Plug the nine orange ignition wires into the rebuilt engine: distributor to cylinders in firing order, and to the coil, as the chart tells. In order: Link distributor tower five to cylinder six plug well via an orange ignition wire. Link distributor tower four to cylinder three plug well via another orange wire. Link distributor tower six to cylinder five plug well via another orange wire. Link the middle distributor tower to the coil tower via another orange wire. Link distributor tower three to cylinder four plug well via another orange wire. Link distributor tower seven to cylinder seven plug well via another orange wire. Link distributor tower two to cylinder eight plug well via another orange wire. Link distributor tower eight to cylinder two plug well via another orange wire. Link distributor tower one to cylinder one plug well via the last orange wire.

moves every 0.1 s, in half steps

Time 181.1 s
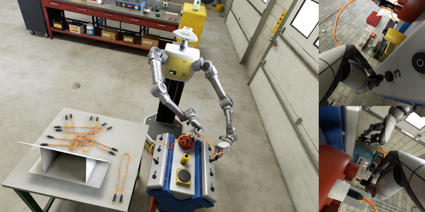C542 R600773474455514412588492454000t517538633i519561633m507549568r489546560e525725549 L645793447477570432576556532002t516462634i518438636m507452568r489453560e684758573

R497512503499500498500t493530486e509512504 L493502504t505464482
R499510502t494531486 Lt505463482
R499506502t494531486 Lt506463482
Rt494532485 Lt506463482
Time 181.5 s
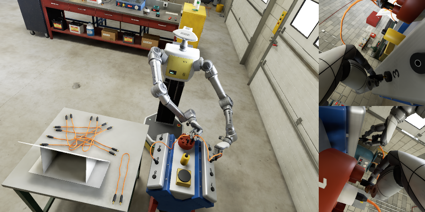C542 R600776474455514412588491454001t517537633i518561633m507549568r489546560e526727550 L644794447477570432576556532002t516462634i518438636m507452568r489453560e684758573

Rt494532485 Lt506463482
Rt494532485 Lt506463482
Rt494532485 Lt506463482
Rt494532485 Lt506463482
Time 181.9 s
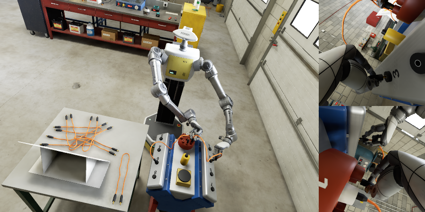C542 R600776474455514412588491454001t517538633i518561633m507549568r489546560e526727550 L644794447477570432576556532002t516462634i518438636m507452568r489453560e684758573

Rt494532485 Lt506463482i507535481
Rt494532485 Lt506463482
Rt494532485 Lt506463482
Rt494532485 Lt506463482
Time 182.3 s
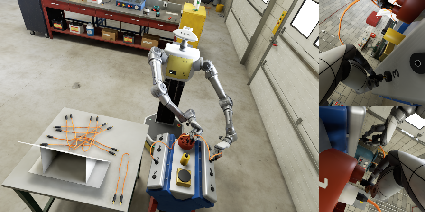C542 R600776474455514412588491454001t517538633i518561633m507549568r489546560e526727550 L644794447477570433576556532002t516462634i517438636m507452568r489453560e684758573

Rt494532485 Lt506463482
Rt495532485 Lt506463482
Rt495532485 L497498503t506463482
Rt495532485 Lt506463482
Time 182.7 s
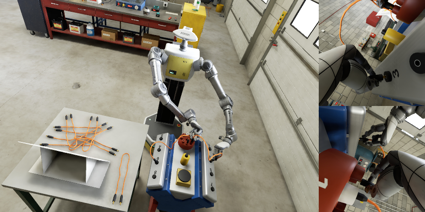C542 R600776474455515412588491454001t517538633i518561633m507549568r489546560e526727550 L644794447477570433576556532002t516462634i517438636m507452568r489453560e684758573

R499506502t495532485 L495504503t506463482
R499512502t495532485 L491508504t506463482
R499516502t495532485 L486512504t506463482
R496516501t495532485 L486514504t506463482
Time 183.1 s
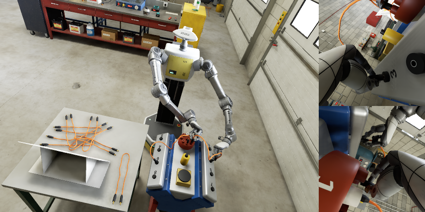C542 R600778474455514412588491454001t516537633i518561633m507549568r489546560e527728551 L643795447477570432576556532002t516462634i517438636m507452568r489453560e683759573

R496518501t495532485 L486514504t506463482
R496520501t495532485i505473485 L485516504t506463482
R498520499t495532485 L484516502t506463482
R498516499t495532485 L486518502t506463482
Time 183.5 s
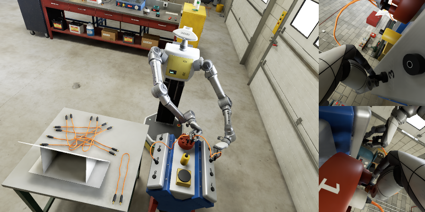C542 R600779474455513412588491454002t516537633i518561633m507549568r489546560e527730551 L643796448477570432576556532002t516462634i517438636m507452568r489453560e682760573

R498514501t504533485i505474487 L488514501t504464483
Rt504533485 Lt504464483
R498510501t504533485 L490508503t504464483
R498504501t504533485 L494504502t504463483
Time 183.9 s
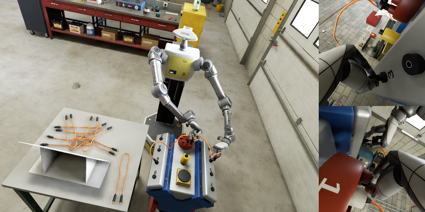C542 R600779474455514412588491454001t517538633i518562633m507549568r489546560e527730551 L643796448477570432576556532002t516462634i517438635m507452568r489453560e682760573

R498498501t504532485 L496498501t504463482
R496494501t504532485 L498494501t504463482
R496494501t504532485 L500494500t504463482
Rt504532485 Lt504463482
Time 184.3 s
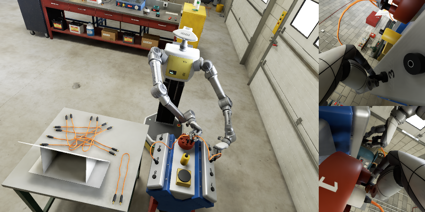C542 R600779474456515412588491454001t517538633i518562634m507549568r489546560e526729551 L643796447477570433576556532002t516462634i517438635m507452568r489453560e683760573

Rt504532485 Lt504463482
Rt504532485 Lt504463482
Rt504532485 Lt504463482
Rt502525490i503479490 Lt503471488i505528487
Rt501509497i501493497 Lt501490497i502510497
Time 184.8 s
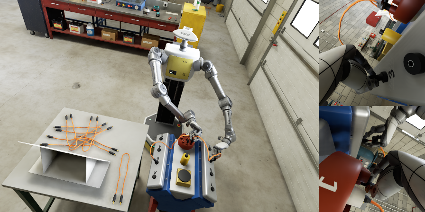C542 R600778474455515412588491454001t517538633i521562634m507549568r489546560e526729551 L643796447477570433576556532002t516462634i518437636m507452568r489453560e683760573

Rt500499500i499500500 Lt500501500i499500500
Ri497500500 Li499500500
Rt500499500i499500500 Li499499500
Rt500499500 Lt500500499
Rt500497500i500502500 L499496502t500502499i500497499
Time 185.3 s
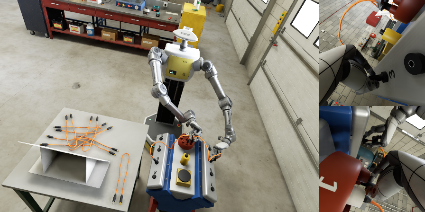C542 R600778474455515412588491454005t516536633i518564634m507549568r489546560e526729551 L643796447477570433576556532006t516465634i517435636m507452568r489453560e683760573

Rt499493500i499507500m500499504r500499503 Lt499506499i499493499m500501503r500502503
Ri498510500m500499506r500498506 Lt498508500i499490499m500500505r500503507
Rt499496501i498507501m500500506r500497507 Lt499505500i499494500m500501508r500503507
Ri499503501m500500507r500498507 Lm500501507r500501506
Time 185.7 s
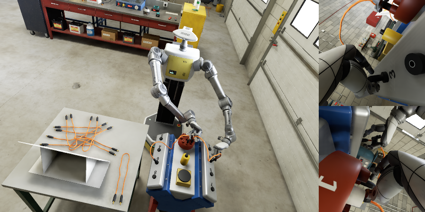C542 R600778474455515412588491454015t515529633i517573635m507548573r489544566e526729551 L643796447477570432576556532017t515472634i516427635m507452573r489456566e683760573

Ri500499501m500500502r500500505 Lm500499504r500500504
Rm500500502 Lt500499500m500500502r500500503
Ri500499500m499500502r500500502 Lm500500502
Li500501500m500501504r500500501
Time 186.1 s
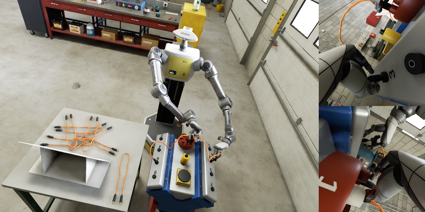C542 R600778474455515412588491454015t515529634i517573636m507548577r489544571e526729551 L643796447477570433576556532016t515472634i516427635m507453577r489456570e683760573

Rm500500502 Lm500500502
R499496504m500500502 L497496505m500500502
R503494512 L499492511e509494502
R507492519m500500502 L499488521
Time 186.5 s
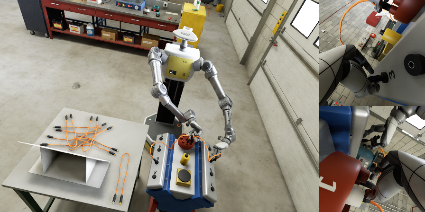C542 R600778474455515412588491454015t515529634i517573635m507547579r489543571e526729551 L643795448477570432576556532015t515471634i516427635m507453580r489456571e684759574

R514484529e510492499 L500478531
R514472538e509484496 L501466537
R505458542 L508456539503502495500
R486452541 L515452535508504492500
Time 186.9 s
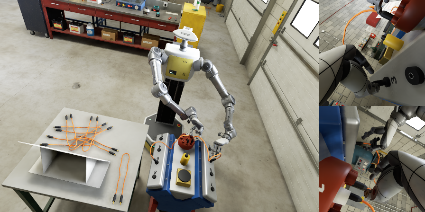C542 R603773481456515412588491454015t515529634i517573635m507547580r489543571e526726550 L644790454477571433577555532015t515471634i516427635m507454580r489456571e692756580

R459458542 L524458529514506484500
R437466543e439476489 L529470523519510477500
R421472547e430476491 L532478521522512474500
R418472548e427478496 L534480520523512471500
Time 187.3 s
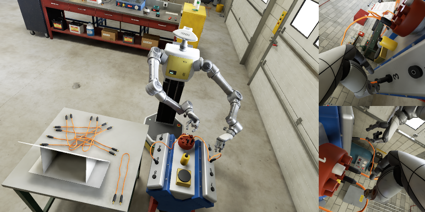C542 R592766490456515411589491455015t515529634i517573635m507547580r489543571e513720547 L650784460485581444586539533015t515471634i516427635m507454580r489456571e701743579

R414474549e424484501 L539482521525512471500
R412474550e420480504 L539482521525512471500
R412476550e423482508 L541482524522510474500
R415472547500504500500e426482511 L548480527519508477500
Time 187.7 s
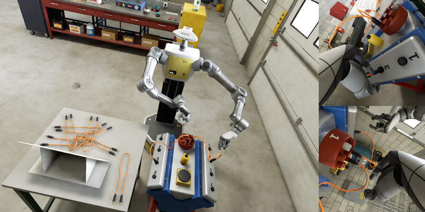C542 R574761499456515411589491455015t515529634i517573635m507547580r489543571e496715547 L659781465498591459594516531015t515471634i516427635m507454580r489456571e704731575

R426470540503504495500e433482513 L561478536513506486500
R442466530508506490500e443480513 L573474543507502494500
R460462514514508484500e455480512 L582474547503500497500
R478458502521512476500e463482510 L585474548
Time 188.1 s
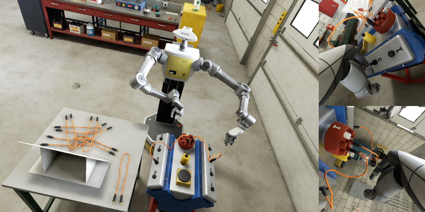C542 R562755505455523414587488451015t515529634i517573635m507547580r489543571e483711550 L674777473504594465595507529015t515471634i516427635m507454580r489456571e711723581

R486456493524512473500e469478508 L585472548
R487456491524512473500e473476507 L576468546502502499500
R487454491524514473500 L551454545508504500500
R487456491525516475500 L524436543515506500500
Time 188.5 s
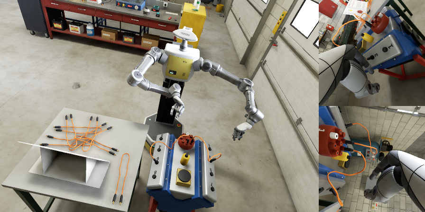C542 R559747504454547425579482441015t515529634i517573635m507547580r489543571e477706552 L689770483503594467596507528015t515471634i516427635m507454580r489456571e717715590

R487456491525516475500 L494416541520508499500
R487456491523516476500 L475404538524508498500
R485456491523518477500e488470503 L464398538527510499500e491452473
R487456491523520477500 L461398539527510501500
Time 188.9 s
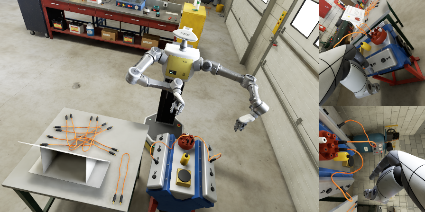C542 R557739502456567440567481429015t515529634i517573635m507547580r489543571e474702552 L685752491502598482597502523015t515471634i516427635m507454580r489456571e718705590

R489454490523522477500 L463398539527510499500
R489456490522522480500 L461402539527510499500
R487456491522524480500 L457408542529510499500
R487458489520526480500 L451422550529510501500
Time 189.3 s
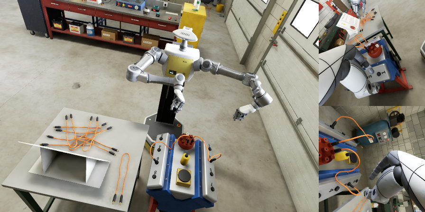C542 R555731500459582460552485416015t515529634i517573635m507547580r489543571e474697552 L678733500502600500599498516015t515471634i516427635m507454580r489456571e716697585

R482464488518528483500 L441444561527510499500
R479472485516530483500 L432464571527512499500e493486487
R475478482514530484500 L426478579527512499500e496488491
R469482477512532484500 L422484582529510501500
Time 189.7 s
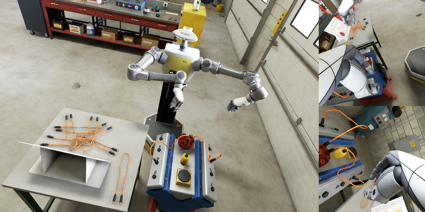C542 R552726497463591480532492406015t515529634i517573635m507547580r489543571e475694552 L665724514503598518600495508015t515471634i516427635m507454580r489456571e715693584

R465486476509534485500 L422488582529510501500
R467490476507534486500 L422490582527510501500
R467488476504534484500 L422488582527510501500
R465488478504534484500 L422488582527510501500
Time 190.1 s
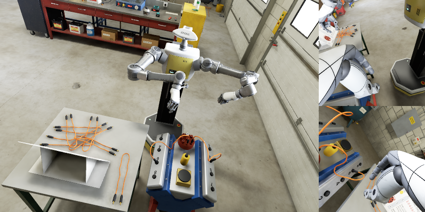C542 R545723492471595494507496400015t515529634i517573635m507547580r489543571e476694552 L649722531506593536600494499015t515471634i516427635m507454580r489456571e714692583

R466488480502536485500e502496499 L422488582527510501500
R466488480500536485500e498478501 L422490582527510501500e482510472
R465486478498534486500e499472502 L424490582527510501500
R468486479498532486500e497478503 L431488576525508500500
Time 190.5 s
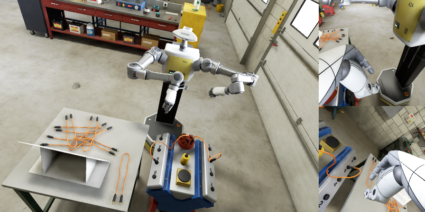C542 R540722488480598501484498401015t515529634i517573635m507547580r489543571e475690552 L636720546509586550600495492015t515471634i516427635m507454580r489456571e712693579

R479492489498520492500e502496499 L453492549516504500500
Re502500499 L478496520
R499498502
R501498504500500500500
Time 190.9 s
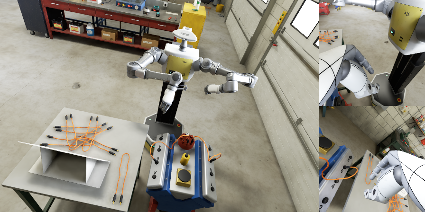C542 R537721485485599503472499404015t515529634i517573635m507547580r489543571e475689552 L628719554510581558599496488015t515471634i516427635m507454580r489456571e711695576

R499498504
hold
hold
L497500503
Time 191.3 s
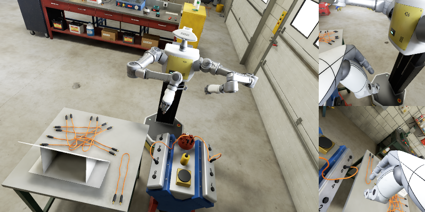C542 R537721485485599503472499404015t515529634i517573635m507547580r489543571e475689552 L628719554510581558599496489015t515471634i516427635m507454580r489456571e711695576

R497498503 L497502503
L497500503
hold
hold
hold
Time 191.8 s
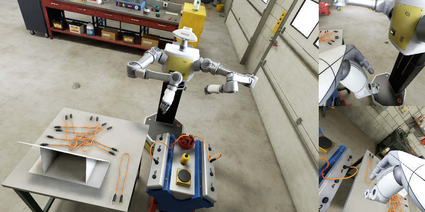C542 R536721485485599503472499404015t515529634i517573635m507547580r489543571e474689552 L628719554510581558599496489015t515471634i516427635m507454580r489456571e711695576

R484496494498514492500e500494500 L488498516504502501500
R471492485496528486500e495482503 L479496524506504500500
R464488480494534483500e495486503 L480496520
R464490482494532485500e495496503 L490498511502500499500
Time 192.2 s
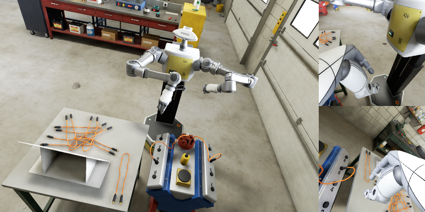C542 R533719482493600503457500410015t515529634i517573635m507547580r489543571e473687553 L625719557511579560599496487015t515471634i516427635m507454580r489456571e710695575

R474492488495524489500 L497498505
R486492493496516493500
R493496498
R496498501499502498500
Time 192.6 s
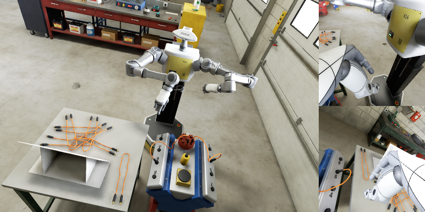C542 R529718480499600501446500416015t515529634i517573635m507547580r489543571e472687554 L625719557511579561599497487015t515471634i516427635m507454580r489456571e710696575

R497498503
hold
hold
B500496502
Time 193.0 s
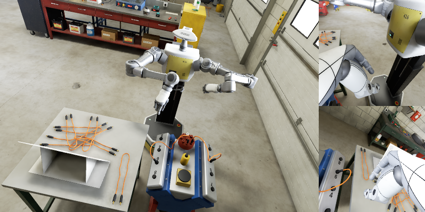C542 R529718480500600501446501416015t515529634i517573635m507547580r489543571e472687554 L625719557511579561599496487015t515471634i516427635m507454580r489456571e710696575

B501489505
B502481509
B503473512
B503465516
